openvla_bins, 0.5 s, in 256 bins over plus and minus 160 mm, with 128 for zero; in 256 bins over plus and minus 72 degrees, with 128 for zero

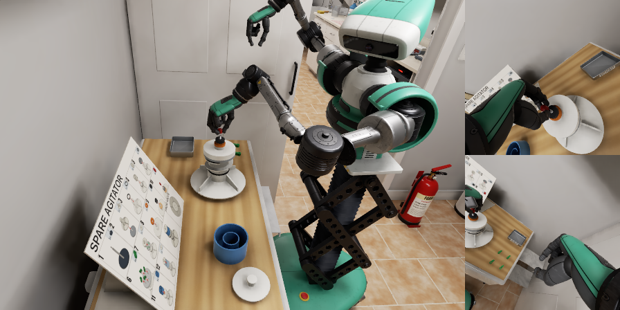R 92 -440 1181, -6 83 56, -99 -1 -10, 7, tips 15 31 124, 15 62 125, 6 44 75, -10 40 66, -21 39 59. L -42 -86 1029, -7 83 56, 99 1 11, 6, tips 16 -35 123, 24 -56 125, 6 -56 125, -10 -43 56, -22 -42 51. Base. Camera 751, 6 -83 -56

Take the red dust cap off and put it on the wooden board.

128 128 128 128 128 128 20 128 128 128 128 128 128 128 128 128 128 128 128 128 128 128 128 127 128 128 128 128 0 128 132 130 128 126 129 128 126 130 128 128 128 128 128 128 128 128 128
